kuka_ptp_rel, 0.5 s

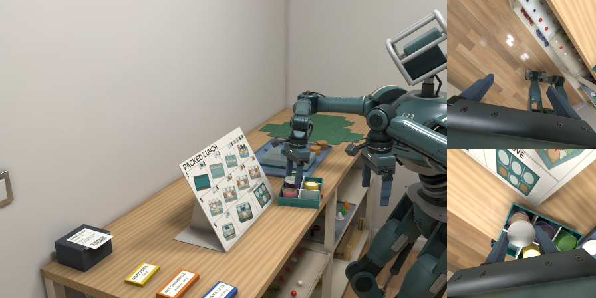R joints 89 31 -89 104 -96 87 57, 456 -87 93, 11 3 -99, 27 -96 0, 55. L joints 110 77 -85 122 -72 108 -132, 337 328 220, 0 0 -100, 0 -100 0, 110. Torso joints 382. Base. Camera 841 1389 751, -8 -94 -34, -99 10 -3

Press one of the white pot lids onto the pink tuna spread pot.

R: PTP_REL {A1 -0.61, A2 -0.83, A3 -0.42, A4 -1.38, A5 -0.66, A6 -0.61, A7 -0.49}
R: GRIP(44.8)
L: PTP_REL {A1 -0.05, A2 0.04, A3 -0.03, A4 -0.09, A5 -0.05, A6 -0.03, A7 -0.13}
